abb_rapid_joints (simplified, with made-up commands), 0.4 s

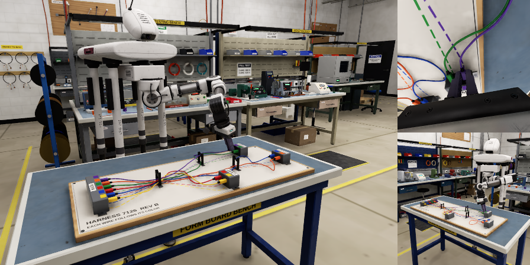R joints -59 101 98 111 99 90 53, 725 110 54, 10 32 -94, -97 26 -1, 11. Torso joints 614. Base. Camera 1487 -807 437, -71 66 -25, 69 73 -1
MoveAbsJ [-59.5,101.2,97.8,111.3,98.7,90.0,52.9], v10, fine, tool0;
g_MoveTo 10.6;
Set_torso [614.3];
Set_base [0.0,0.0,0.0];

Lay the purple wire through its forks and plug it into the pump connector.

MoveAbsJ [-59.4,101.2,97.9,111.4,98.8,90.1,52.8], v10, fine, tool0;
g_MoveTo 25.6;
Set_base [-0.2,-0.2,0.0];
